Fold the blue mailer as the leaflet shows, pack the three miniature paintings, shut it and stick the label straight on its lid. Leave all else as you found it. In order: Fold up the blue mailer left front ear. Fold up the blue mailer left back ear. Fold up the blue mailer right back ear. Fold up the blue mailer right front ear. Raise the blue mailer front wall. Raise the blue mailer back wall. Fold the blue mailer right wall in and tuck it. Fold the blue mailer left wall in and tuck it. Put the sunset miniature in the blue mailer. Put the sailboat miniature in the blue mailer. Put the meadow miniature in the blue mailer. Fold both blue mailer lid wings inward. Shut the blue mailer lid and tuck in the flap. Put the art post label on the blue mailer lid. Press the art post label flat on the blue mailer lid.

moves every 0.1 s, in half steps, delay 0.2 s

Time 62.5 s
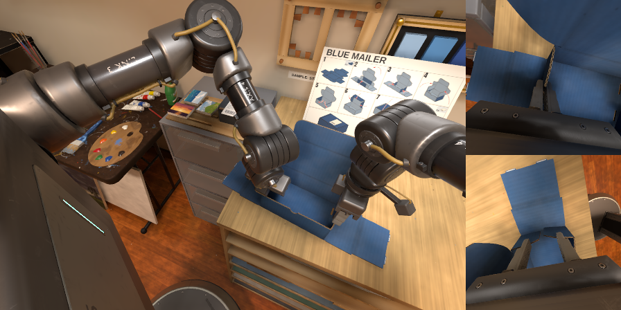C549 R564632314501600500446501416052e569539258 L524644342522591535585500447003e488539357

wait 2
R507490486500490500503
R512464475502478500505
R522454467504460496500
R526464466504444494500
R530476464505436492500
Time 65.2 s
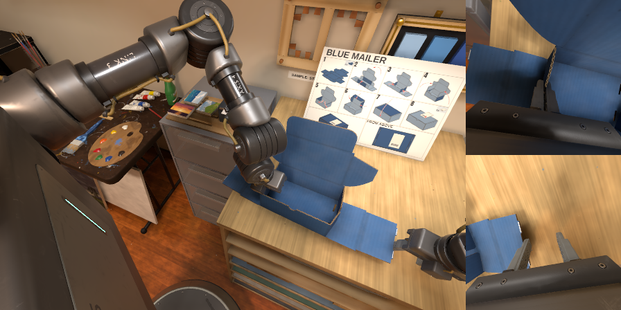C549 R599641292501595531584516448051e586544218 L523644343530591530584490447002e483540364

R446470535515498523500
R439482538513498521500 L504502498
R437494540511500519500
R435508540511500519500
R435522540511498519500e501536514
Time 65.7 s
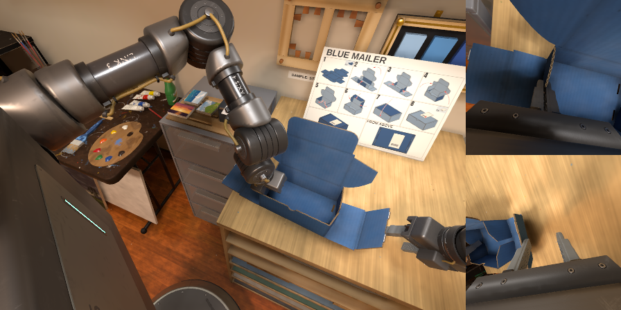C549 R589633298483589542578538451052e587545214 L523644343529591530584491447002e483540363

R452538531511500517500e499540512
R464546524509500513500
R475540514505500508500
R479520513
R483492511506500506500
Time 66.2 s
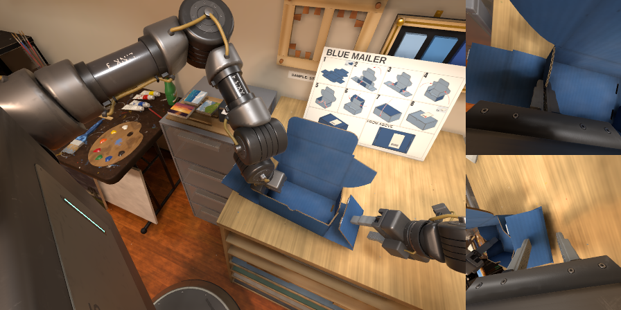C549 R576639307471582549572553455052e587553216 L523644343529591530584491447003e483540363

R487472509507500512500
R492462505507500512500 L504502498498500498500
R490460507505500510500 L504502498500500502500
R483462509502500502497
R479464513496500494500
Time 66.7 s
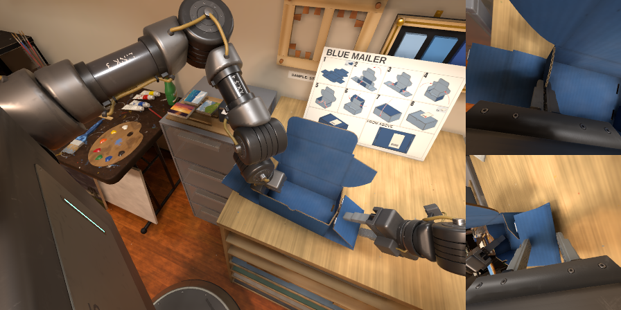C549 R572637309464577553568560458052e587555215 L523644343529591530584490447003e483540363

R473472516491500485500 L502502498500498502500
R469480520487500479500 L502504498502498504500
R469494520483500477500 L502504498502500506500
R471504520484500475500 L502502498504500506500
R471512520482498473500 L502502498504500506500
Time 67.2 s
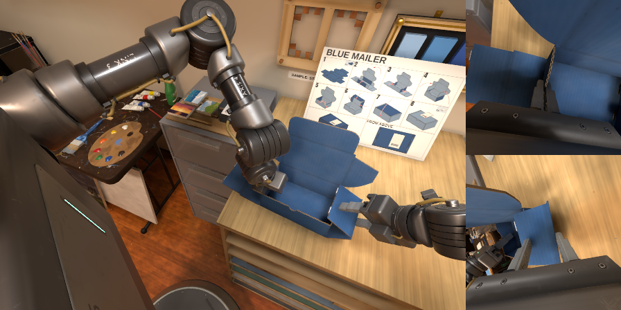C549 R567629312470581550571554455050e587548219 L523643343527591532585493447002e485539362

R473516518484498473500 L502502498502500504500
R483512513489500481500 L502502498500500502500
R492506505
hold
hold
